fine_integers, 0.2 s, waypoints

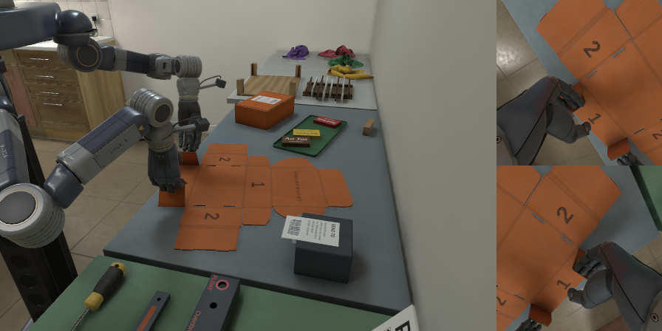R 431 -70 91, -3 81 -59, 2 -59 -81, 33, tips 15 22 124, 21 70 125, 4 69 125, -12 72 122, -27 75 109. L 430 99 92, -2 -80 -59, -1 -59 80, 32, tips 15 -22 124, 21 -67 124, 4 -72 125, -12 -72 122, -27 -74 109. Base. Camera 665 -838 539, -6 87 -48, 100 6 -1
43149,-6951,9071,-22040,-454,238,3297,1460,2163,12435,2089,6987,12508,396,6934,12476,-1242,7245,12172,-2737,7451,10948,42990,9921,9151,22076,-264,-121,3198,1514,-2249,12401,2057,-6674,12436,430,-7220,12482,-1241,-7212,12165,-2726,-7394,10925,0,0,0

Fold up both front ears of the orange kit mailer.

43133,-4638,7413,-22007,-458,249,3775,1471,2154,12435,2094,7685,12611,483,7286,12532,-1244,7242,12175,-2732,7439,10949,42957,7612,7396,21995,-249,-115,3695,1525,-2237,12401,2057,-7674,12636,430,-7220,12582,-1244,-7296,12161,-2713,-7467,10919,-1,9,-1
